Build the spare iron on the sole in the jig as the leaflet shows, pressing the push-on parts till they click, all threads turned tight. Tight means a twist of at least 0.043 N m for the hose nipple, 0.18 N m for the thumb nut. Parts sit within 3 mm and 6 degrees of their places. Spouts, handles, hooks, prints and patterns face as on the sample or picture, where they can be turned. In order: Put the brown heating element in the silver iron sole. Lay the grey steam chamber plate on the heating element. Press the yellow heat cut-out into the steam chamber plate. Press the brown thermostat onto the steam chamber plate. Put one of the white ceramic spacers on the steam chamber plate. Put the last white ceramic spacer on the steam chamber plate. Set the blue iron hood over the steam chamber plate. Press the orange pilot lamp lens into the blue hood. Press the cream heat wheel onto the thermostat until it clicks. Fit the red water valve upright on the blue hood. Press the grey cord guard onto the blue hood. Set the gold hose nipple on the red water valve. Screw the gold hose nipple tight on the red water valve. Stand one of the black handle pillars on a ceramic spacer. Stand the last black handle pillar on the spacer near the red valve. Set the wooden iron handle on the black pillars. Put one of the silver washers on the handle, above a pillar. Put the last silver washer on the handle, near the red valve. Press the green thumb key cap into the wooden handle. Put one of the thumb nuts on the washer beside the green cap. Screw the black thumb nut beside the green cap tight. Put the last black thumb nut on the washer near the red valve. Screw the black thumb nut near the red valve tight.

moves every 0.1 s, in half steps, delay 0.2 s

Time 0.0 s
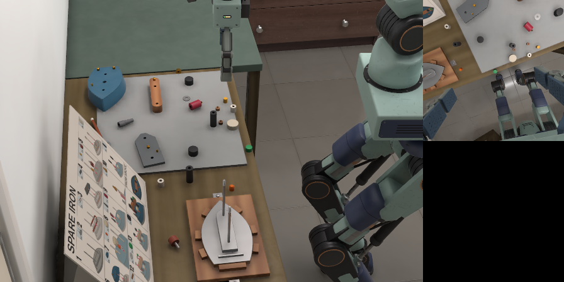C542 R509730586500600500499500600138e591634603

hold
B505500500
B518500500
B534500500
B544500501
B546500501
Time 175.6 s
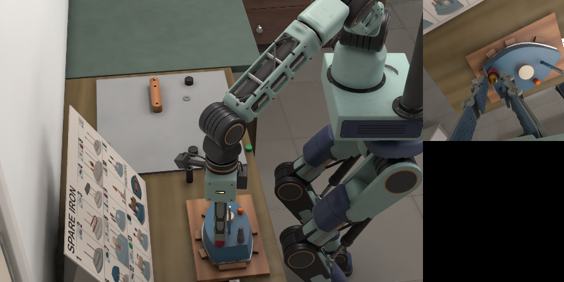C542 R505769492500600500505500600021e566663544

R500500500500424500500
R500500500500404500500
R500500498500400500500
R500498500500402500500
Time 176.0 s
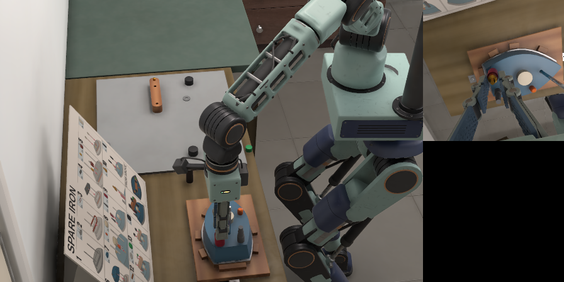C542 R505770492500600501467499595021e563662547

R500500500500404500500
R500500500500402500500e483496514
R500500500500400498500
R500500500500402498500
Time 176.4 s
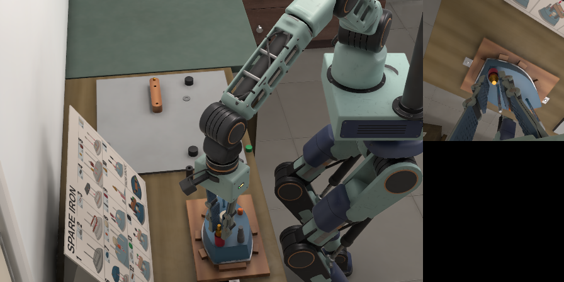C542 R505770492499600501412499548021e558661550

R500500500500410500500
R500500498500444500500
R500500498500478500500
R500500500
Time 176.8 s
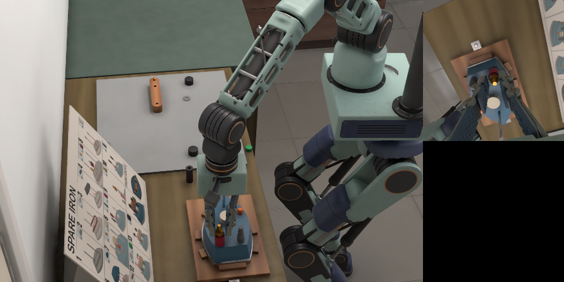C542 R505770492500600501402500482021e554661553

R502500500500502500487
hold
R500500500500500500500
hold
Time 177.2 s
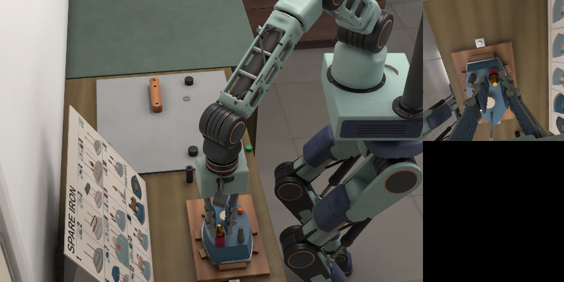C542 R505770492500600501402500478017e554661553

R500500500500506500500
R500500500500542500500
R500500500500578500500
R500500500500596500500e524502482
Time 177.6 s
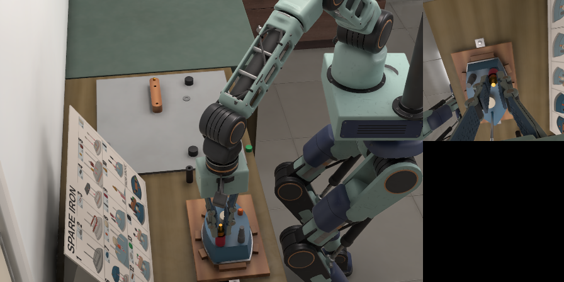C542 R505770492500600501401500483015e555661553

R500500500500598500500
R500500500500596502500
R500500500500596502500
R500500500500598500500
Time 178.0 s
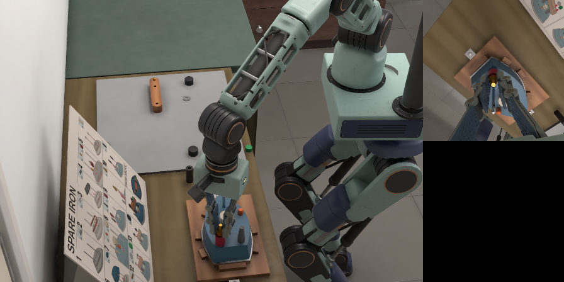C542 R505770492500600500414500551015e560661549

R500500500500600500500
R500500502500598500500
R500500500500592500510e524510480
R500500500500556500506
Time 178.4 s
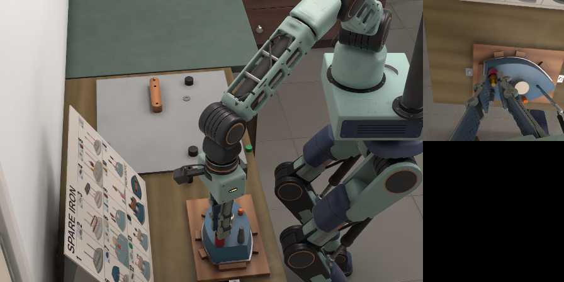C542 R505770492500600500471500596015e564662546

R500500500500520500500
hold
R500500500500492500500
R500500500500458500500
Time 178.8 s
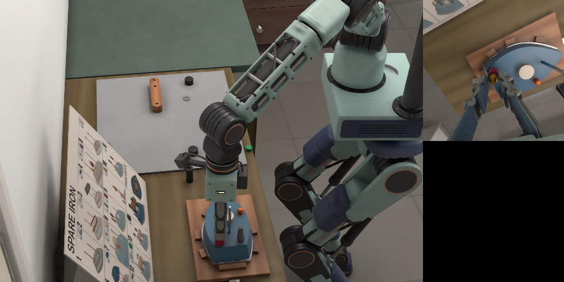C542 R505769492500600500505500600022e566663544

R500500500500422500500
R500500500500404500500
R500500500500402500500
R500500500500402500500
